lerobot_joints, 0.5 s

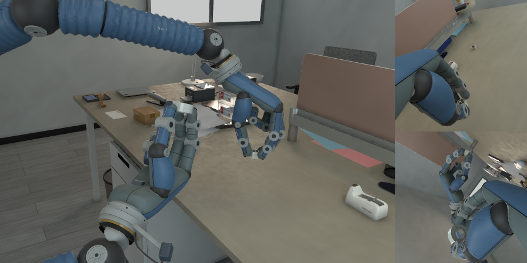R joints 46 11 137 73 156 44 -104, 774 108 383, 6 40 91, 17 90 -41, 44, tips 26 39 198, 43 110 200, 10 108 199, -19 69 90. L joints 114 -19 -54 66 -96 47 143, 929 350 222, 1 -10 -100, -99 -17 0, 14, tips 26 -53 198, 42 -91 200, 11 -95 199, -19 -69 90. Torso joints 180. Camera 968 -557 625, -21 91 -37, 97 23 2
{"right_j1.pos": 45.8, "right_j2.pos": 11.3, "right_j3.pos": 137.3, "right_j4.pos": 73.3, "right_j5.pos": 156.1, "right_j6.pos": 43.7, "right_j7.pos": -104.1, "right_grip.pos": 29, "right_thumb_x.pos": 25.8, "right_thumb_y.pos": 39.3, "right_thumb_z.pos": 198.0, "right_index_x.pos": 42.6, "right_index_y.pos": 110.1, "right_index_z.pos": 200.4, "right_middle_x.pos": 10.2, "right_middle_y.pos": 108.5, "right_middle_z.pos": 199.4, "right_ring_x.pos": -18.6, "right_ring_y.pos": 69.0, "right_ring_z.pos": 89.7, "left_j1.pos": 114.5, "left_j2.pos": -19.4, "left_j3.pos": -53.6, "left_j4.pos": 66.3, "left_j5.pos": -96.0, "left_j6.pos": 46.8, "left_j7.pos": 142.8, "left_grip.pos": 9, "left_thumb_x.pos": 26.4, "left_thumb_y.pos": -53.5, "left_thumb_z.pos": 198.0, "left_index_x.pos": 41.6, "left_index_y.pos": -91.1, "left_index_z.pos": 199.9, "left_middle_x.pos": 11.4, "left_middle_y.pos": -94.8, "left_middle_z.pos": 199.2, "left_ring_x.pos": -18.7, "left_ring_y.pos": -69.2, "left_ring_z.pos": 90.0, "t1.pos": 179.8}

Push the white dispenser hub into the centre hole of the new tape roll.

{"right_j1.pos": 46.2, "right_j2.pos": 9.4, "right_j3.pos": 136.9, "right_j4.pos": 72.1, "right_j5.pos": 155.5, "right_j6.pos": 42.9, "right_j7.pos": -104.6, "right_grip.pos": 19, "right_thumb_x.pos": 28.8, "right_thumb_y.pos": 65.4, "right_thumb_z.pos": 191.9, "right_index_x.pos": 40.3, "right_index_y.pos": 95.8, "right_index_z.pos": 197.1, "right_middle_x.pos": 10.1, "right_middle_y.pos": 96.3, "right_middle_z.pos": 195.4, "right_ring_x.pos": -18.5, "right_ring_y.pos": 69.0, "right_ring_z.pos": 89.6, "left_j1.pos": 124.2, "left_j2.pos": -9.5, "left_j3.pos": -50.3, "left_j4.pos": 60.9, "left_j5.pos": -98.3, "left_j6.pos": 64.6, "left_j7.pos": 135.2, "left_grip.pos": 0, "left_thumb_x.pos": 27.0, "left_thumb_y.pos": -59.7, "left_thumb_z.pos": 196.8, "left_index_x.pos": 40.8, "left_index_y.pos": -87.3, "left_index_z.pos": 198.7, "left_middle_x.pos": 11.2, "left_middle_y.pos": -92.8, "left_middle_z.pos": 198.3, "left_ring_x.pos": -18.7, "left_ring_y.pos": -69.3, "left_ring_z.pos": 89.8, "t1.pos": 179.4}
